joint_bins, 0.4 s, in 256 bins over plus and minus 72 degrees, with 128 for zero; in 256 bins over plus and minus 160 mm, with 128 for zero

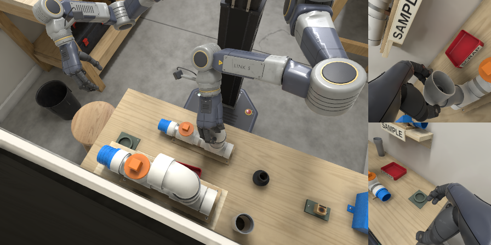R joints 76 52 -43 92 83 -102 -12, 423 -358 231, -14 40 -91, 94 34 0, 68, tips 15 5 124, 24 88 125, 6 88 125, -10 40 66, -22 39 59. L joints 14 98 -102 110 59 -102 92, 433 88 195, -3 38 -92, -100 -8 0, 50, tips 13 -14 124, 25 -80 126, 6 -78 125, -10 -43 56, -22 -42 51. Torso joints 600. Base. Camera 711 156 884, -35 -22 -91, -41 91 -6

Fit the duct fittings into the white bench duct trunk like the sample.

128 128 128 128 128 128 128 182 128 128 128 128 128 128 128 128 128 128 128 128 128 128 128 131 135 139 128 137 127 124 189 129 132 128 128 124 128 128 123 128 128 129 133 128 129 131 128 128 128 128
